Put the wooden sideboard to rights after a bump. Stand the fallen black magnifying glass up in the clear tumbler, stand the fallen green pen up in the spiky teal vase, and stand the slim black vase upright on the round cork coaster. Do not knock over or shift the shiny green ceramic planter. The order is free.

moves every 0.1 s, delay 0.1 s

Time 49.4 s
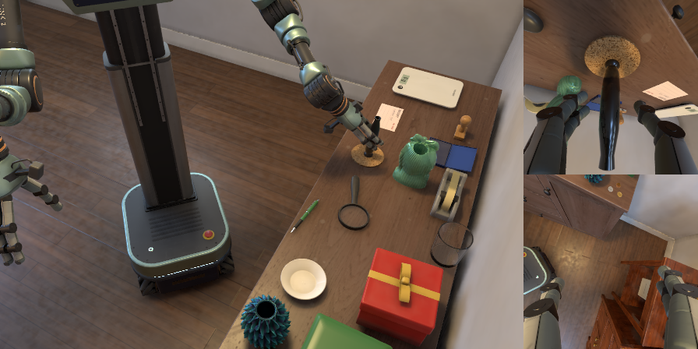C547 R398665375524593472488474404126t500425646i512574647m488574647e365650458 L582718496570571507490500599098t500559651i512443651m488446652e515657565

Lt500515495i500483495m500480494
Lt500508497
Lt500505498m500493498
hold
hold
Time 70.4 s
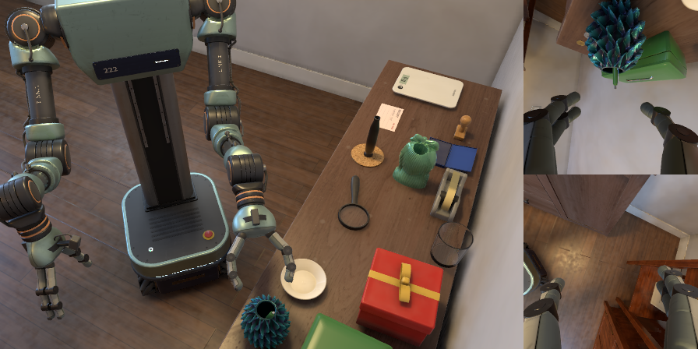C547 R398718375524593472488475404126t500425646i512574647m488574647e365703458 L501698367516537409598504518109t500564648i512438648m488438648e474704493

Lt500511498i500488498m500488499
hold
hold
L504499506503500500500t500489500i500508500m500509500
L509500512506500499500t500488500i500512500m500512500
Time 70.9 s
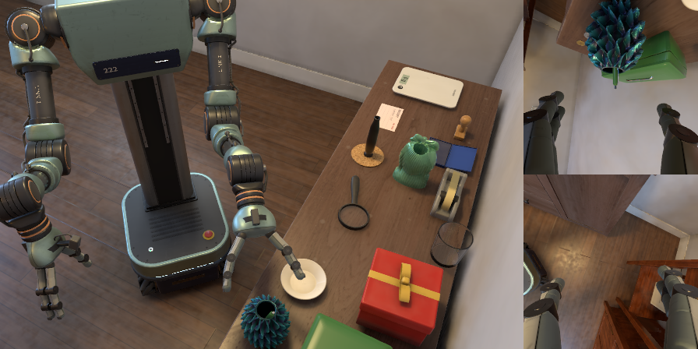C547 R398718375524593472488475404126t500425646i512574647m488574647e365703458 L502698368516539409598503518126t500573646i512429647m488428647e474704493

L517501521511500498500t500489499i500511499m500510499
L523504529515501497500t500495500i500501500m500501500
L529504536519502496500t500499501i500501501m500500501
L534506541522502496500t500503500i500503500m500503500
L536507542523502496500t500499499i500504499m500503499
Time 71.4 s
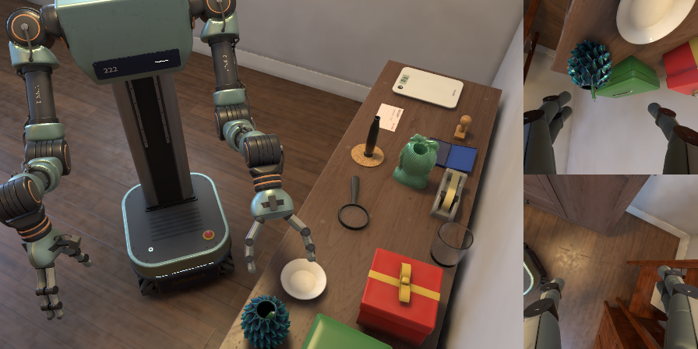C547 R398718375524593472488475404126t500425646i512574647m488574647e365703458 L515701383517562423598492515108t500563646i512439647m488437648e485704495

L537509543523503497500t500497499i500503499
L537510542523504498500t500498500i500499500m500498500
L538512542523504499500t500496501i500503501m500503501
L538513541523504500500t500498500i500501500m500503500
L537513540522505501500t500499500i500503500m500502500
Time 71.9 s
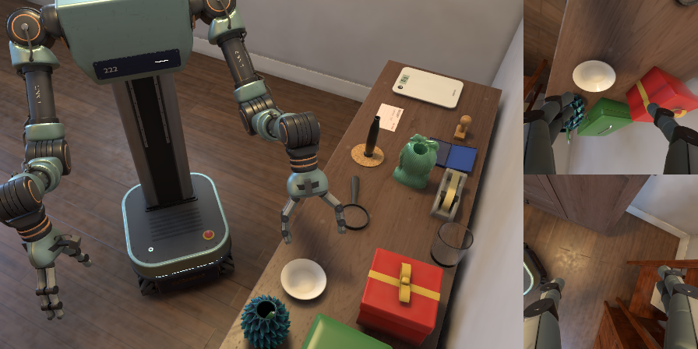C547 R398718375524593472488474404126t500425646i512574647m488574647e365703458 L535708405516587453599484503100t500559646i512442647m488441647e503698497

L537514539522505502500t500496500i500505500m500503500
L537516539521505503500t500499500i500501500m500500499
L536518539521506504500t500500499i500498500
L536519539521507505500
L531517533518506505500m500499500
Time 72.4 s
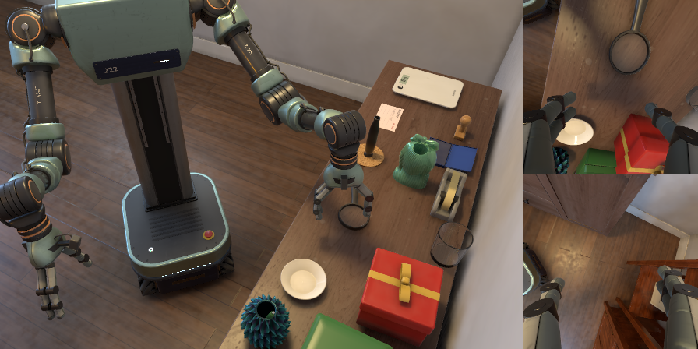C547 R398718375524593472488474404126t500425646i512574647m488574647e365703458 L554718426507599489599492487098t500558645i512443647m488442646e517689499

L526515528515505504500t500501500
L518511521511503503500
L511507514507502502500
L505503507504501501500
hold
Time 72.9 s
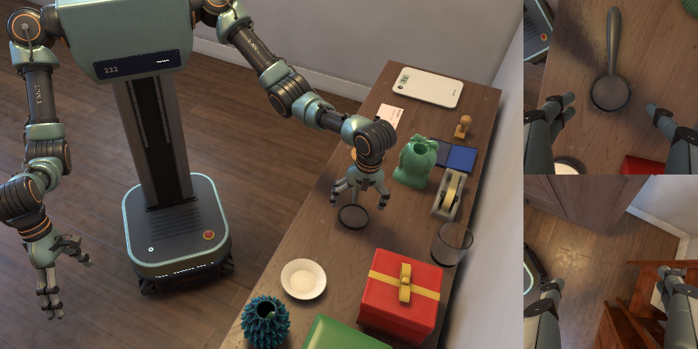C547 R398718375524593472488474404126t500425646i512574647m488574647e365703458 L564724436500600507598501481100t500559645i512442647m488442646e521683498

hold
hold
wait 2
L498498500
hold
hold
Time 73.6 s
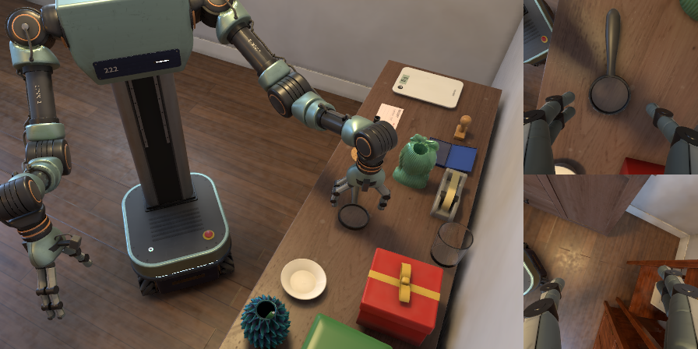C547 R398718375524593472488474404126t500425646i512574647m488574647e365703458 L563724436501600507598501481100t500559645i512442647m488442646e521683497

hold
L499503502
L499507502500501499500
L499513502
L499517501500501500500
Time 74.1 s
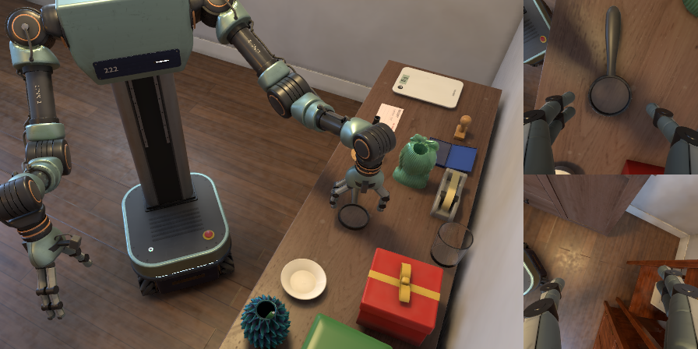C547 R398718375524593472488474404126t500425646i512574647m488574647e365703458 L563728436502600507598500480100t500559645i512442647m488442646e520684498

L499520502500501500500
L499520502
L499516501499501500500
L499511501
L499507501
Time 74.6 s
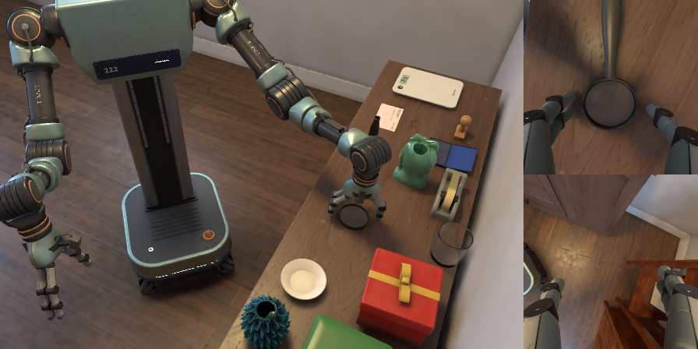C547 R398718375524593472488474404126t500425646i512574647m488574647e365703458 L563736436501600507598500479100t500559645i512442647m488442646e519687499

L499503501
hold
Lm500501500
hold
Lm500501501
Lt500495500i500504500m500506501
Lt500488500i500511500m500513501
Li500512500
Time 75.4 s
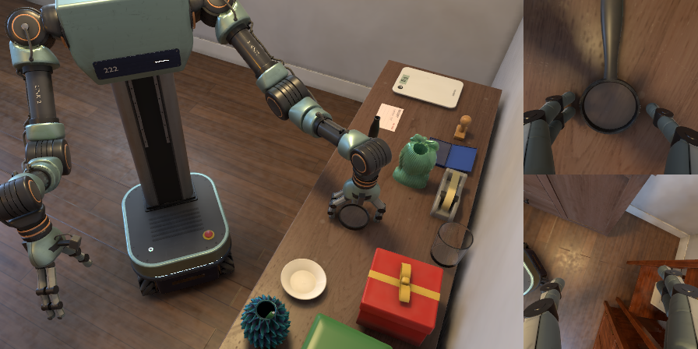C547 R398718375524593472488474404126t500425646i512574647m488574647e365703458 L563737436501600506598501478097t500557645i512444647m488442646e519687499

Lt500492500i500510500m500513500
Lt500495500i500505500m500505500
Lt500508500i500499500m500506500
Lt500504501i500502500m500503501
Lt500495501i500507500m500508501
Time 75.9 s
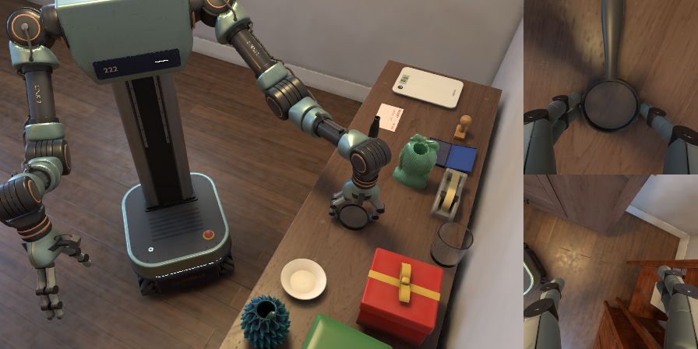C547 R398718375524593472488474404126t500425646i512574647m488574647e365703458 L563737436501600506598501478084t500552646i512452647m488450646e519687499

Lt500483500i500514499m500515500
Lt500481499i500515499m500517500
Li500517498m500516499
Lt500484498
hold
hold
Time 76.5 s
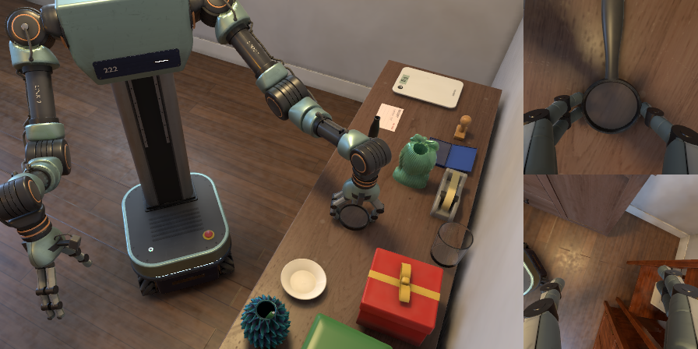C547 R398718375524593472488474404126t500425646i512574647m488574647e365703458 L563737436500600506598501478077t500549645i512455646m488454646e519687499

Lt500485499i500515499m500513500
Lt500487499i500514499m500512500
L500497502t500488500i500513499m500511500
L500492502500499498500m500510500
L501483501499498497500t500488500i500512499m500509500
L503474499498497497500t500488500m500508500
L507465497495494495500i500511500
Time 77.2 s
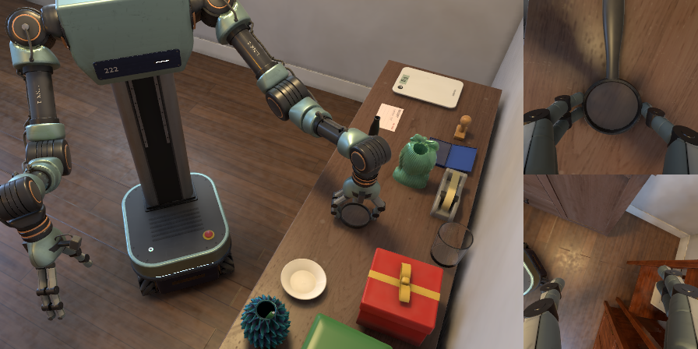C547 R398718375524593472488474404126t500425646i512574647m488574647e365703458 L564733436503600506598498480077t500550646i512456646m488455646e520687500

L511460495492490492500
L516459492489486490500
L520459489486484489500
L524459488484483488500
L525461487483483488500t500486500i500512499m500509500
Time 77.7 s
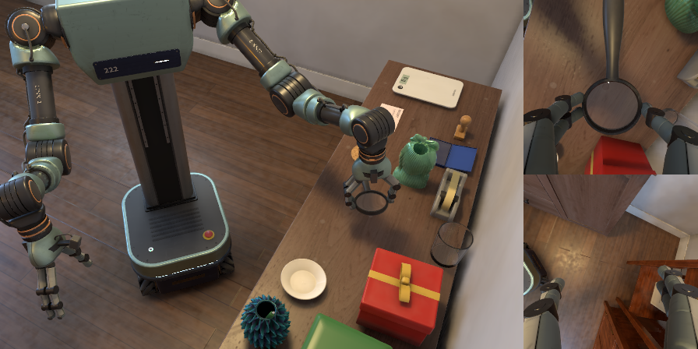C547 R398718375524593472488474404126t500425646i512574647m488574647e365703458 L574711430521597487598479508077t500550646i512456647m488455646e523685502

L527463486482483488500
L527465486482484488500
L527467485482484488500
L528469485481484488500m500510500
L529471484480485489500i500513499
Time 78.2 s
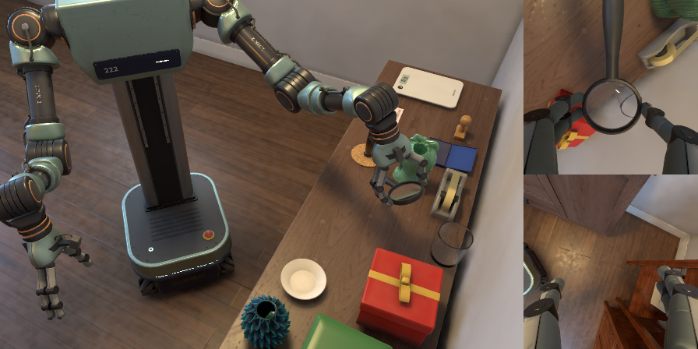C547 R398718375524593472488474404126t500425646i512574647m488574647e365703458 L588695422545584469586469541077t500550646i512456647m488455646e526682502

L528473485480486489500
L529475485479487488500t500486499
L527478485479488488500
L527482485478488488500
L527484485478489489500
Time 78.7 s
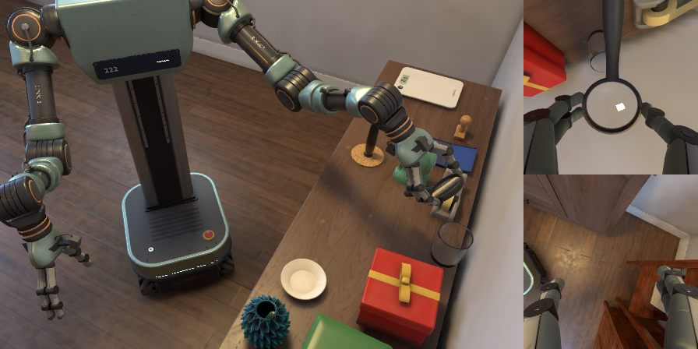C547 R398718375524593472488474404126t500425646i512574647m488574647e365703458 L604682413568558456566476571077t500549646i512456647m488455647e525681501

L525489486479490489500
L523491487479491489500
L517495489482493490500
L513496492485495492500
L508498495490497494500
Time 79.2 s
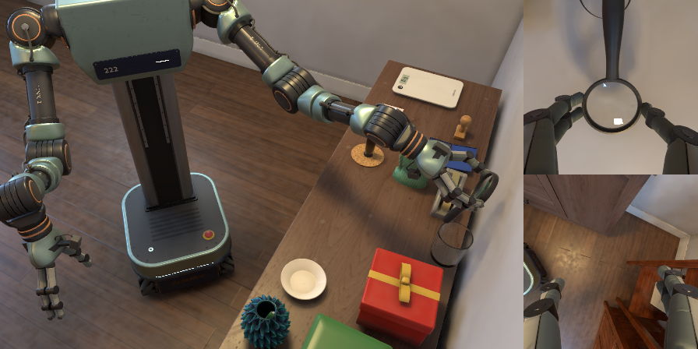C547 R398718375524593472488474404126t500425646i512574647m488574647e365703458 L617677406584528453551495586077t500549645i512456647m488455647e523679497

L504498498494498496500
L501498500
hold
hold
Lt500487500i500512499
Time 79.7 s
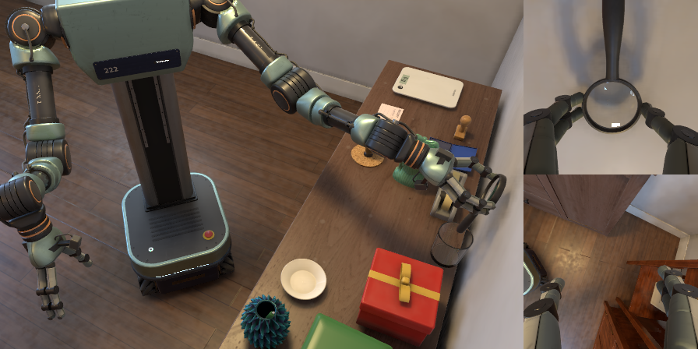C547 R398718375524593472488474404126t500425646i512574647m488574647e365703458 L619677404586520453548499588077t500550646i512456647m488455647e523678496

hold
hold
L498498502
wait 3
L498498502
hold
L498500502501500499500
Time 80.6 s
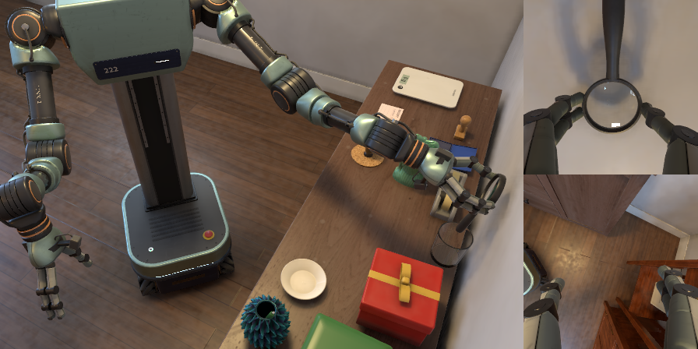C547 R398718375524593472488474404126t500425646i512574647m488574647e365703458 L619677405586520453548499588077t500550646i512456647m488455647e523679496

L497502501
L497508501501501499500
L497513501501501499500
L498520501
L498524501
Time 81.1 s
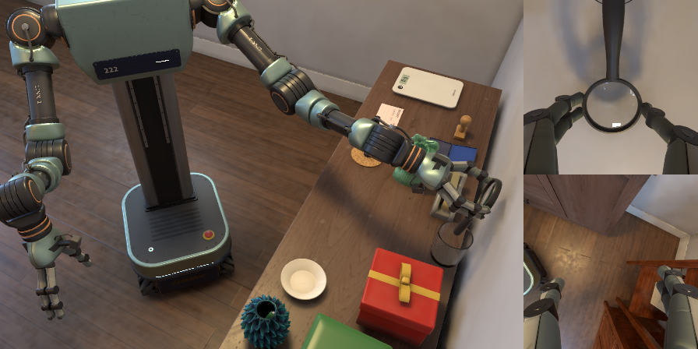C547 R398718375524593472488474404126t500425646i512574647m488574647e365703458 L618683405586520452549497587077t500550646i512456647m488455647e522681497

L498527501
L498527501
L498526501501500500500
L499521502
L499515502
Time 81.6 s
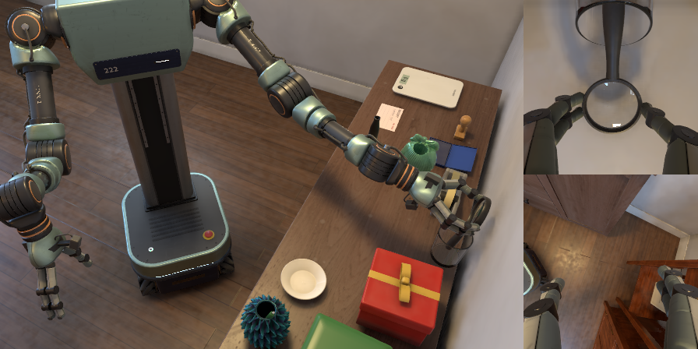C547 R398718375524593472488474404126t500425646i512574647m488574647e365703458 L618697404586520453549496587077t500550646i512456647m488455647e520682496

L498509502
L498504501
L498501502
L498499502
hold
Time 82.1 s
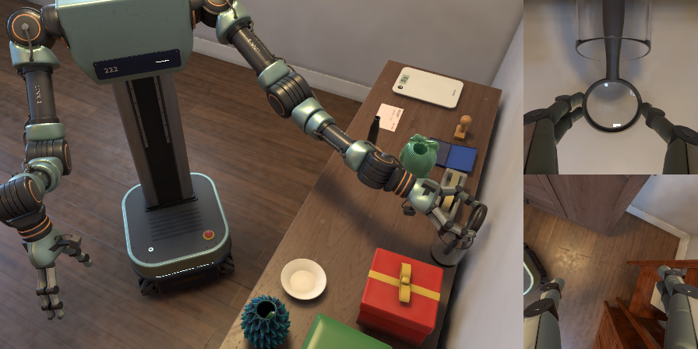C547 R398718375524593472488474404126t500425646i512574647m488574647e365703458 L618701404586520453549496587077t500550646i512456647m488455647e520682496

hold
Lt500493500i500506500m500504500
Lt500499500i500500501m500500501
Lt500502500i500498500m500498500
Lt500503500i500498500m500497500
Lt500504500i500497500m500497500
Lt500507500i500491500m500492500
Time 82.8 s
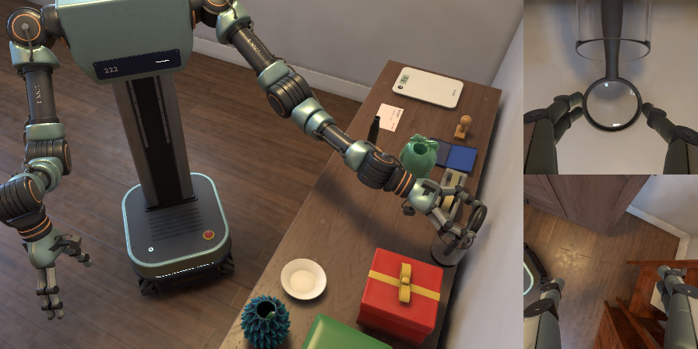C547 R398718375524593472488474404126t500425646i512574647m488574647e365703458 L618701404586520453549496587083t500553646i512453647m488452647e520682496

Lt500512500i500485500m500486500
Lt500509500i500488499
L499499502t500505500
hold
Lt500499500
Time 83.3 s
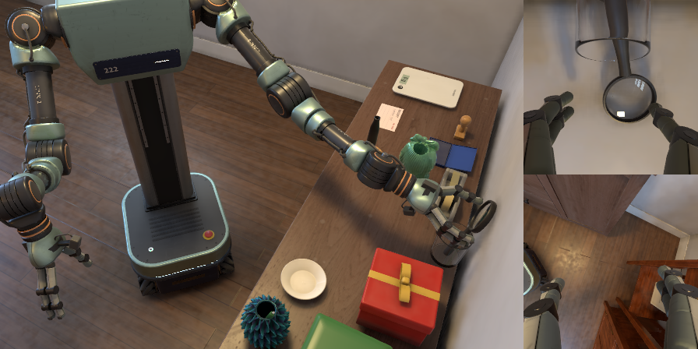C547 R398718375524593472488474404126t500425646i512574647m488574647e365703458 L618701404586520453549496587107t500563646i512439647m488439647e520682496

Li500499500
hold
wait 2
L496495503
L492493505
L486490509
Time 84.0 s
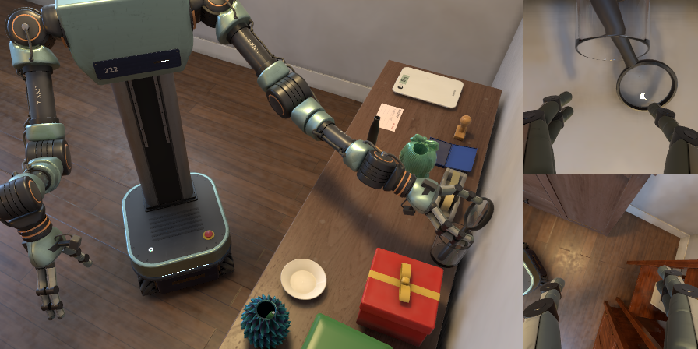C547 R398718375524593472488474404126t500425646i512574647m488574647e365703458 L617700405586520453549496587107t500562646i512438647m488438647e520684497

L481486512
L476482515
L473477517
L473474519
L474472521
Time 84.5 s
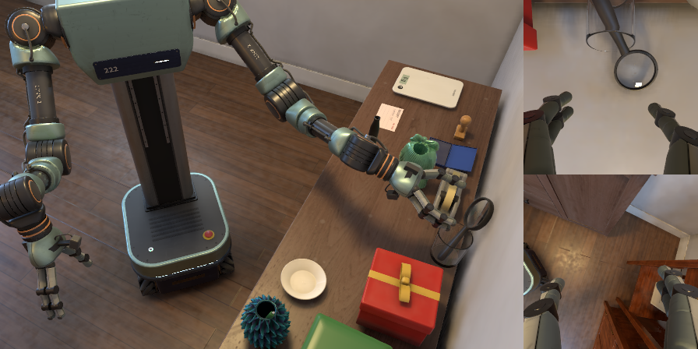C547 R398718375524593472488475404126t500425646i512574647m488574647e365703458 L605691413586521453549496587107t500562646i512438647m488438647e519697509

L476473521499500500500
L480476519
L485483515
L489490511
L494494506
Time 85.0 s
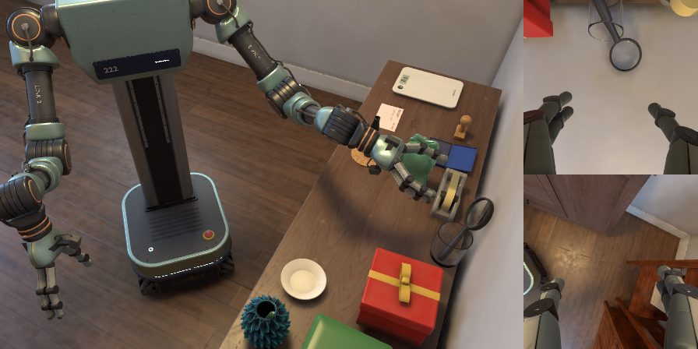C547 R398718375524593472488474404126t500425646i512574647m488574647e365703458 L596681421585520452549497587107t500562646i512438647m488438647e520701518

hold
hold
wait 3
L500499500
hold
L500498501
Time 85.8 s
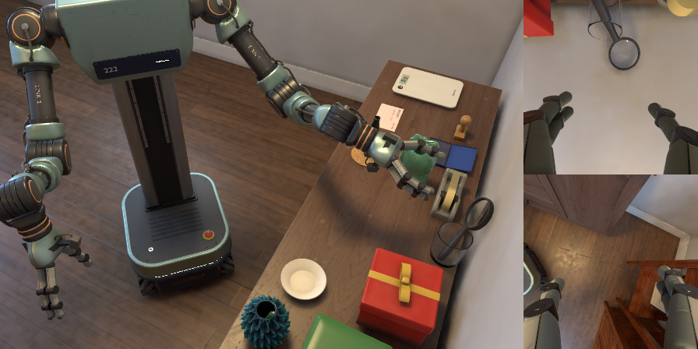C547 R398718375524593472488474404126t500425646i512574647m488574647e365703458 L596681421586520452549497587107t500562646i512438647m488438647e520701518

hold
hold
L499499501
hold
hold
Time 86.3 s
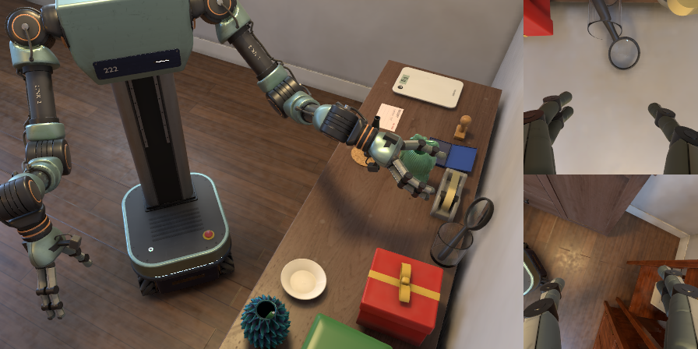C547 R398718375524593472488474404126t500425646i512574647m488574647e365703458 L596680422586520452549497587107t500562646i512438647m488438647e520701518

hold
hold
hold
hold
hold
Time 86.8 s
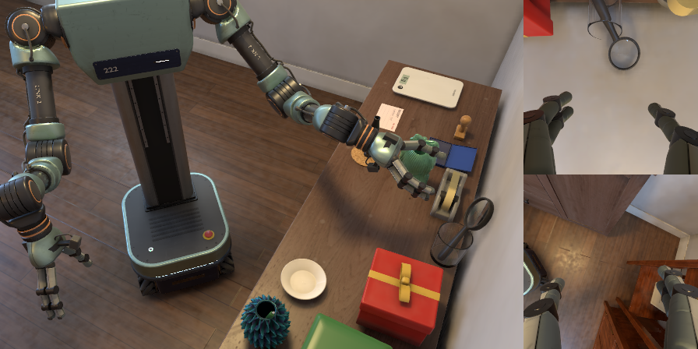C547 R398718375524593472488474404126t500425646i512574647m488574647e365703458 L596681422586520452549497587107t500562646i512438647m488438647e520701518

done
